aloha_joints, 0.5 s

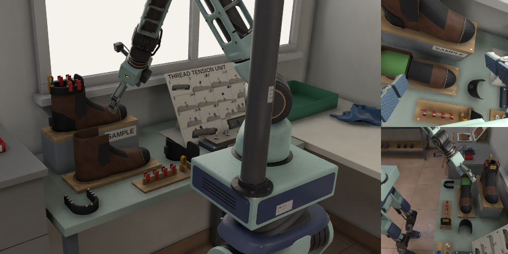R joints -50 28 -44 119 55 9 111, 594 74 271, 58 -6 -81, 42 -84 36, 138. Torso joints 431. Base. Camera -682 748 757, 74 -55 -38, -58 -81 3
[-0.870, 0.490, -0.772, 2.082, 0.960, 0.155, 1.932, 1.00, 0.431, 0.000, 0.000, 0.000]

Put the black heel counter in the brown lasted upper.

[-0.649, 0.453, -0.737, 2.004, 0.627, 0.453, 1.766, 1.00, 0.431, 0.000, 0.000, 0.000]
